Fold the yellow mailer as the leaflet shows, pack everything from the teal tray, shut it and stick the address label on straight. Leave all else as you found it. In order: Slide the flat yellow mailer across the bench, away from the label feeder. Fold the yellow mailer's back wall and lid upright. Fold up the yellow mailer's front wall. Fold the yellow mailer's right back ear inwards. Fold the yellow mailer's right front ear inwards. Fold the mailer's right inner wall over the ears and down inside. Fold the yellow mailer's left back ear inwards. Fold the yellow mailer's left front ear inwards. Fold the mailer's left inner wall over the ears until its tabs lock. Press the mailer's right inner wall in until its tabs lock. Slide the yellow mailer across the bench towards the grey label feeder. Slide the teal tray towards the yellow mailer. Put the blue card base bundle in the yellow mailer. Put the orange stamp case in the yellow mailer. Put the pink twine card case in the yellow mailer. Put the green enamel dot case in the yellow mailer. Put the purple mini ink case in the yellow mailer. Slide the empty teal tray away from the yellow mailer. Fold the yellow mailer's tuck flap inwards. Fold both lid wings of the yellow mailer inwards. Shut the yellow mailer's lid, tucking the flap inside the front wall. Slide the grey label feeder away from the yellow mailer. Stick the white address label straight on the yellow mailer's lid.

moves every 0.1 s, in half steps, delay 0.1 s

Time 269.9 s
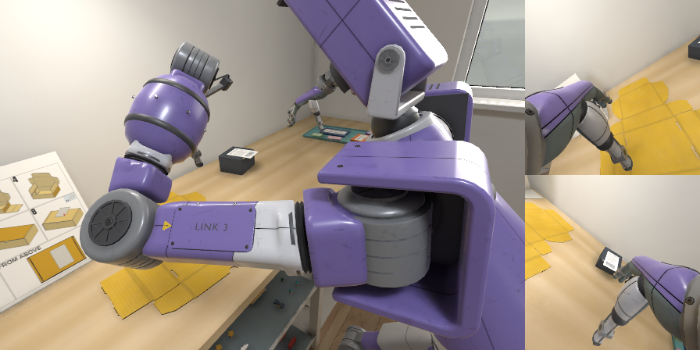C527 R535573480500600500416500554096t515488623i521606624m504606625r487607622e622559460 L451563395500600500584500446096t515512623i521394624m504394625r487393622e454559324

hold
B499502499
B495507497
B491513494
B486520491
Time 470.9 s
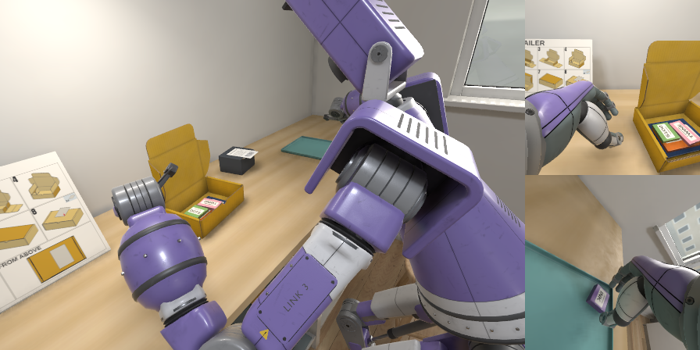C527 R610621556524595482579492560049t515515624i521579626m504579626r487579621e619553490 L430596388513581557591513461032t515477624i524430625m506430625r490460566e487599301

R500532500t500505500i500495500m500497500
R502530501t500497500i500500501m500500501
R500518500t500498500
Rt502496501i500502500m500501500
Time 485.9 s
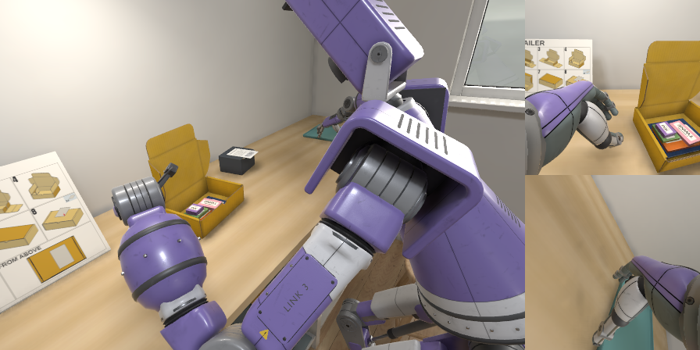C527 R581619580516593534413497549096t515488623i521605624m504606625r487607622e620554489 L430596388513581557591513461032t515477624i524430625m506430625r490460566e487599301

hold
hold
hold
R501496498 L500496500
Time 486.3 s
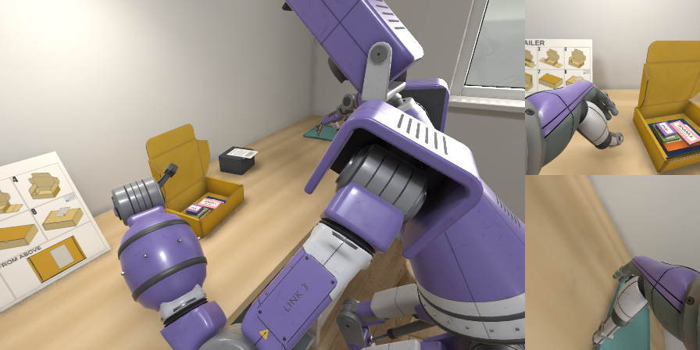C527 R580616579516593534413498549096t515488623i521605624m504606625r487607622e624553487 L430596388513581557591513461032t515477624i524430625m506430625r490460566e487599301

R500484500e500476500 L500482500e498478495
R500466500502500501500e497454501 L500464500e499458493
R500456500e497442501 L498450499e499446493
R500454500e497446501 L500454500e500450496
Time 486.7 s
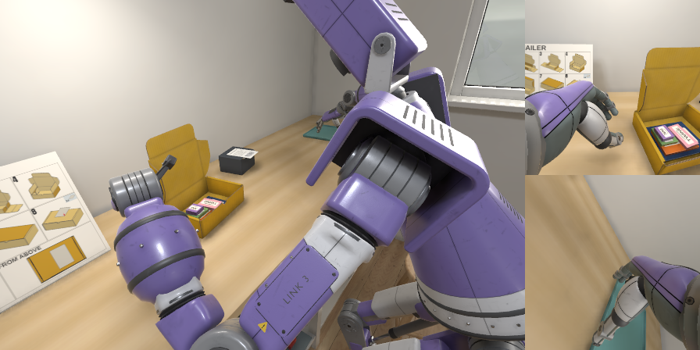C527 R580611579516592535413497548096t515488623i521605624m504606625r487607622e624548487 L430590388513581557591513461032t515477624i524430625m506430625r490460566e487595300

R500464500e495454502 L500464500e503456497
R500478500e495468502 L500480500e506470496
R501496498498500499500e497488503 L500496500
Re497500501
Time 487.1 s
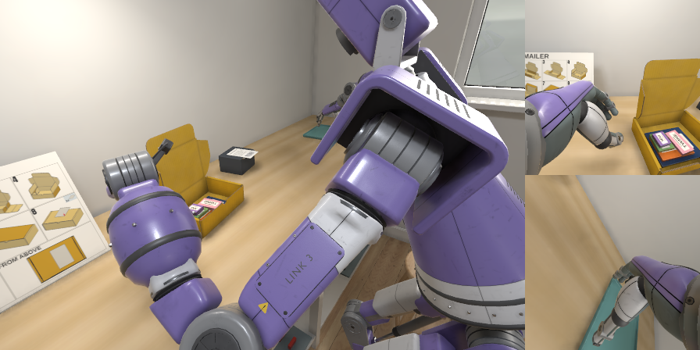C527 R580604579516592535413497548096t515488623i521605624m504606625r487607622e623539488 L430584388513581557591513461032t515477624i524430625m506430625r490460566e487585300

L500500500
R502498501
hold
Li500498501
Lt500508502i500490503m500495502r500501505
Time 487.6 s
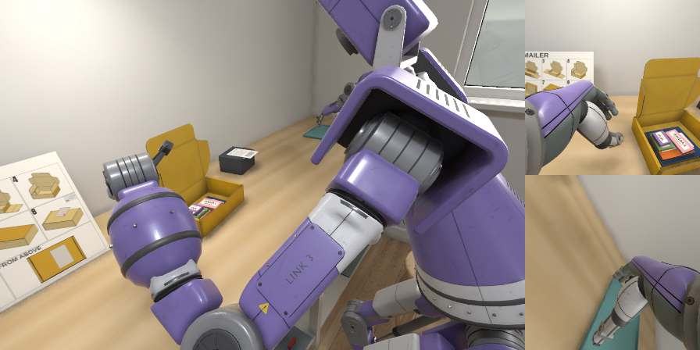C527 R580605578516593534413498549096t515488623i521605624m504606625r487607622e623538488 L430584388513581557591513461032t515477624i524430625m506430625r490460566e487586299

Lt500521502i499479502m499483502r500499524
Lt501530500i497470499m498475502r498473550
Lt501527497m498472499r497445550
Li498486497m499479498r497436529
